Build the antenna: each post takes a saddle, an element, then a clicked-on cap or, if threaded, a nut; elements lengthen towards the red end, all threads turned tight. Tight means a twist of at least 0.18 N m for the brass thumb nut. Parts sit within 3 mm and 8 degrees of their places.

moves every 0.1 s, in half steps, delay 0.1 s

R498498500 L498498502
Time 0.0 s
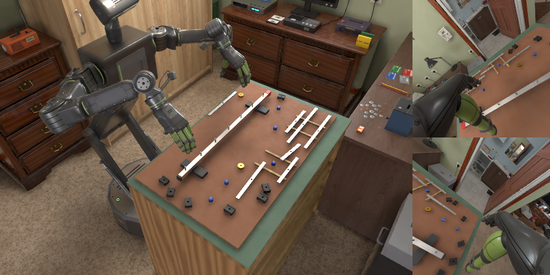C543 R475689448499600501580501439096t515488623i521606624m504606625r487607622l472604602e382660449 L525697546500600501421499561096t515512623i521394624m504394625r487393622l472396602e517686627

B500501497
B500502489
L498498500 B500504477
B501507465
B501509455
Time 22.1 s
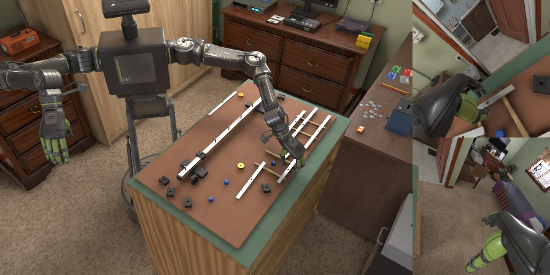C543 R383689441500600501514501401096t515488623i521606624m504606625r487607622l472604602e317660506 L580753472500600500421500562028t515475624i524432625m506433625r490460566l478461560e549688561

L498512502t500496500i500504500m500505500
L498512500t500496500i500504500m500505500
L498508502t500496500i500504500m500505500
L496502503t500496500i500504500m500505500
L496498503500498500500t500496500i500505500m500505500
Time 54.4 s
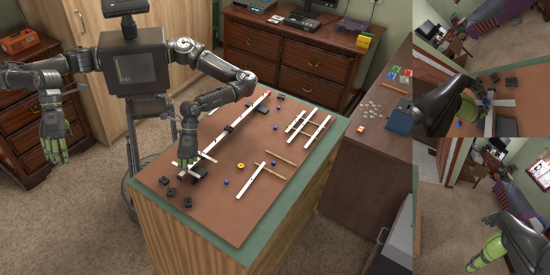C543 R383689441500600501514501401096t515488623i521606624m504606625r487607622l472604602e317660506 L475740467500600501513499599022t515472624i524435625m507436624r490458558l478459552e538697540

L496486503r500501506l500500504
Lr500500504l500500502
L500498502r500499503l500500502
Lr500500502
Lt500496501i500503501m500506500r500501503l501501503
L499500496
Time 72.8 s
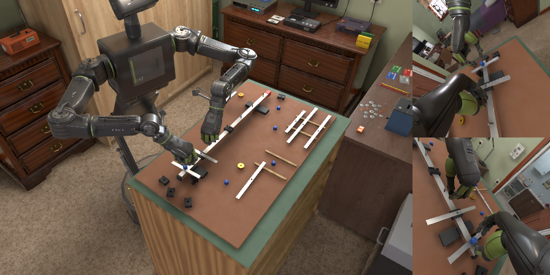C543 R474738466500600501599500487023t516528623i523566625m506566624r490540565l478539559e375681463 L498740498500600500538500592000t515457624i524448625m506450625r490458560l478460555e542697586

R500524502t500499500i500499500m500499500r500500501l501500500e506502499 L498526502
R500518502t499498501i500501501m500501501r500500501e508500499 L498518502500500500500e498508498
R498512502t499494502i501503501l500500501e506506499 L498512502e496510499
R498506502t500498501e502504500 L500506500
Re504504499 L498506502e498510498
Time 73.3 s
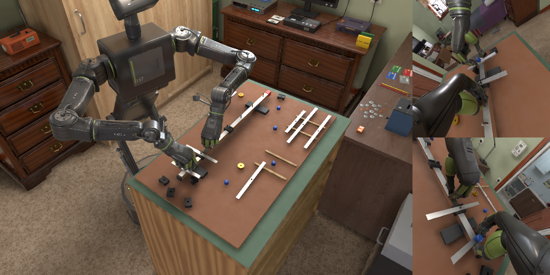C543 R474744466500600501599500487025t515527624i524566626m507566626r490541566l479539559e376683463 L498747497500600500538500592000t515457624i524448625m506450625r490458560l478460555e541701587

R498500502 Lt502483493i498509497m500508496r500500501e498504500
R500498500 Lt504469484i496516493m499515491r500500499l501500499
Lt506463477i495519490m498519488r500499498l500500498
R500498502500500502500 Lt506464477i496519490l500499498
Li497520489r500499497l500499498
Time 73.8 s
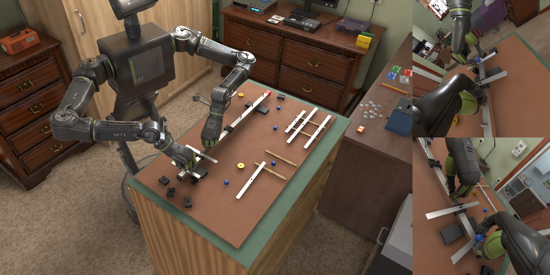C543 R474745466500600501599501487025t515527625i524566626m507566626r490541566l479539560e376683463 L498747497500600500538500592000t515454623i522449625m506453624r490458559l478459553e541701587

Ll500499498
Rt500507500i500494500m500494500 Li495520490
R496498503498502500500 Li495519490r500500499
Rt500506500i500494500m500494500 Lt505467479i495518491m498516489
Rt500501500i500494500m500494500 L499508504t503475486i496514494m498512493r500499498l500499498
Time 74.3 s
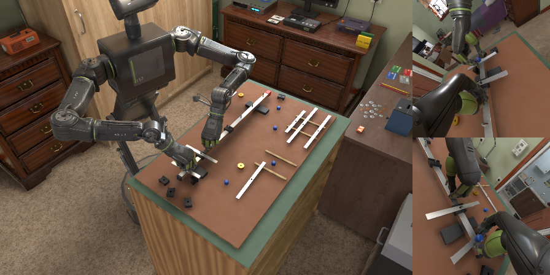C543 R474745466499600500599501487015t515532625i524561626m507561626r490541566l479539560e376682463 L498747497500600500538500592000t515453622i523450625m506453624r490457556l478458551e541701587

Ri500494500m500494500 Lt502482490i498510495m499508495
Rt501510497i499496498m499496497r500500499 L499510504t500491495i500505498m498503498r500499498l500499498
Rt503527490i497490495m499489494r500500497l500500498 Lt499497498i500502500m499500500r499499498l500499498
Rt505540480i496483492m499484490l501500497 L497512507t499503500i501498501m501497502l500500499
R500496502t506542477i496480491m499481490r500500497 L497516507r500501502l501501502
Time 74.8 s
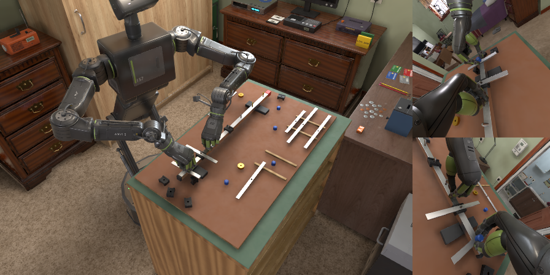C543 R474745466498600500599502486010t515533625i524558625m506558625r490541565l479539559e376682463 L498747497500600499538501592000t514455622i524451625m504452624r490456554l477457549e541702587

R500492502m498481489r500500497l501501497 L497518507m500498501r500501504l501502504
R500488502t507537480i497481491m498482490r500500497 L497520507r500502505l501502505
R502484500t508537480i499479490r500500497l500500498 L497522507
R502482500500500498500t508539478i499476489m502486492r500500497l500500498 L499524508t499499499r500501502l501501502
R504478499m504491495l500500498 L499526508t501484493i499503498m499504497r500500502l501501502
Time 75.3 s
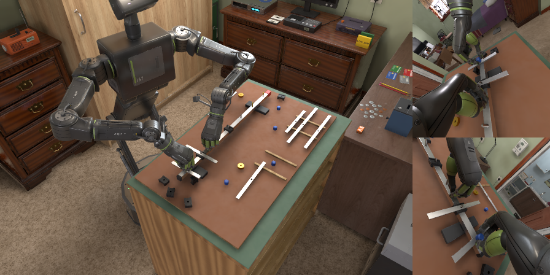C543 R474745466498600501599502487004t514537623i523560626m502550622r490540560l479540555e376682463 L498747497500600499538501592000t514458622i524452624m505452624r490458559l478459553e541702587

R505474503t506537479m503494497r500501497l500501498 L499528508t503470484i497510494m499511492r500500501l501500500
R509472502i493481491m502491494l500501498 L500530510t506463478i496514492m499515489r500499498l500499499
R509470506 L500530512i495512494l500499498
R509466504r499501499l500501499 Lt504467480m496516491r500499497l500499498
Rt506536479i493477490m501495498 Li496514493l500499498
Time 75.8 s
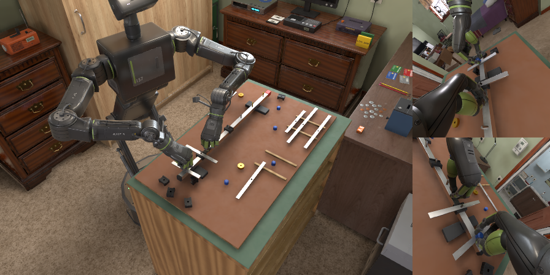C543 R473743467498600501599502487000t515543622i525556624m504544618r491541557l479541552e375681463 L498747496500600498538502592000t515452621i522453623m507452623r490458558l478459553e540702587

R507488495t504525486i496485494r499501499 L502532510i497515492m497516490r500499498
Rt504514492r500501499 Li496515492
Rt498483510i499502503m501508508r500498510l501498509 Lt506467479m498517489
R498500502
Rt499484508i500500501m501510507
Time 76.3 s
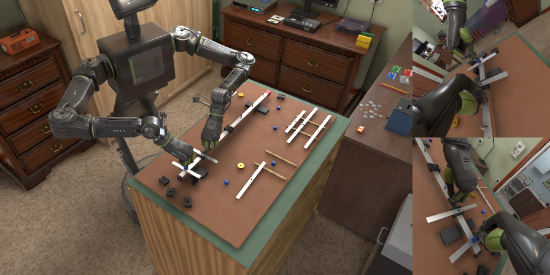C543 R474740466499600501599501487000t516558617i524552625m505541619r490540562l479540556e376681463 L498747496500600498538502592000t514451621i522454623m506452623r490457556l478458551e540702587

Rt501501500i497491496m500501501r500501500l500500499
Rt502511494i495485493m500496498r500500497
Rt500503498i497491497m499500500r500500497l501500497 L500498502500500500500
Rt500495501i499496499m500504502r500500497l501501497
Rt500486504i501500501m501509504r500500497
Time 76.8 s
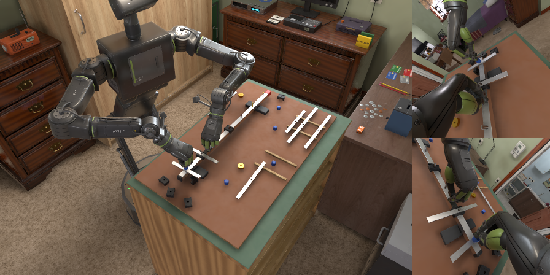C543 R474740466499600501599501487000t514559617i524551625m504541620r490540563l479539557e376681463 L498747496499600498538502592000t515450621i523453623m505452623r490457556l478458551e540702587

Ri501500501r500500497l500500498
Rt498487504r500501497l500500498
R498496502t497488504i501500499m499510504r500501499 Lt505470481i496514493m499516491r500500499l500500499
R500492502500496500500t496482504i501505501m500516505r500500502l500500501 Lt503477486i497510495m499512493r500499498l500499498
R500490502500486500500t496474505i501510502m499524506r500498503l501498503 Lt502485491i499507498m499508496
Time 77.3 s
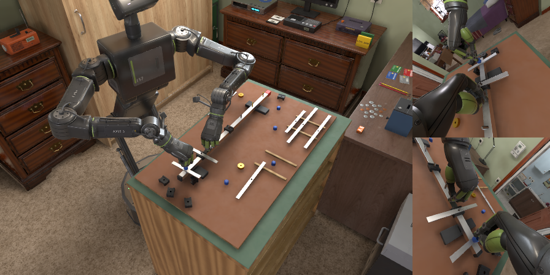C543 R474740466499600501599501487000t516554617i526552626m505541618r490541559l479540554e376680463 L498747496500600498538502592000t515450621i523453624m505452624r490457556l478458550e540702587

R500492502500468500500t496471505i501517503m499527507r500499506l500499505 Lt500492496i500502500m498504499r500499498l500499498
R500496500500452500500t495473504 Lt498501499i501497502m500500501r499499498
R500498500500444500500t499489501i500509501m501509501r500501503l500500503 L498502502t499507501i501495502m502497502r499500500l500500501
R500500500500442500500i500507500 Lt498506501r500501503l501502503
R500500500500440500500t501500501i500506499m501500500l500500501 Li502496501r500502504l501502504
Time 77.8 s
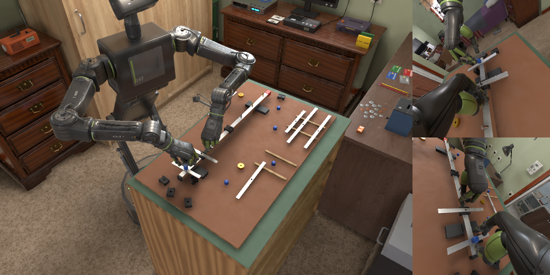C543 R474739466499600501597501526027t512525621i526565629m505568624r490540566l479539559e379684463 L498747496500600498538502592000t515452620i525453625m504453624r490456554l477457549e540702587

R500500500498440500500t501501501i500506499 Lt497504501m500497502r500502504l501502504
R500500502498438500500t501501502 Li502495501r500501503l501501503
R500500502500442500500i499499498e550510505 Lt497504500
R500498502500456500500t501501501m501500501 Lt496504500i503494501m499496502r500500501
R500498502500472500500 Lt496505500i503494502r500500501
